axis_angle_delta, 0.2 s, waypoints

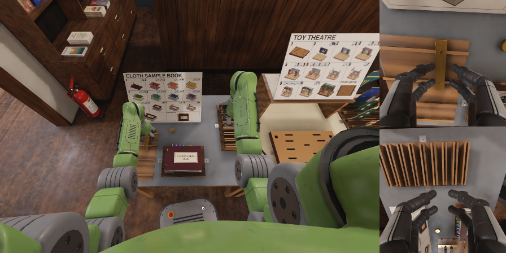R 481 -277 978, 0 0 -100, -99 17 0, 22, tips 19 -19 146, 18 19 146, -18 19 146, -18 -19 146. L 529 158 843, 0 0 -100, -15 -99 0, 29, tips 18 23 146, 18 -22 146, -18 -22 146, -18 22 146. Base. Head -10 60. Camera 99 -12 1649, 49 -9 -87, -17 -98 0

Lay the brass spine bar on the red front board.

right gripper: 2.2; thumb: 0.0 0.1 0.0; index: 0.0 0.0 0.0; middle: 0.0 0.0 0.0; ring: 0.0 0.0 0.0
left position: 0.3 0.3 -0.8; rotation: 0.03 0.14 -0.99 0.5; gripper: 3.0; thumb: 0.0 -0.1 0.0; index: 0.0 0.0 0.0; middle: 0.0 0.0 0.0; ring: 0.0 0.0 0.0
base: 0.0 0.0 0.0
